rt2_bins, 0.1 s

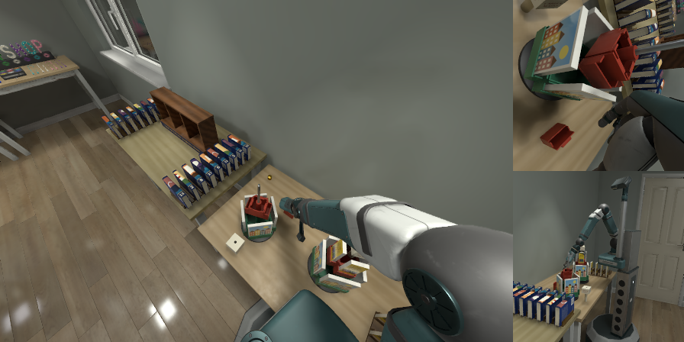R 311 416 213, 54 -6 -84, -26 94 -24, 53, tips 15 0 124, 15 93 125, 6 43 74. Base. Head 55 50. Camera -16 236 873, 37 52 -77, 81 -58 0

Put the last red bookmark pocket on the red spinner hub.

0 139 138 113 126 130 125 113 128 128 128 128 128 128 128 128 128 128 128 128 128 128
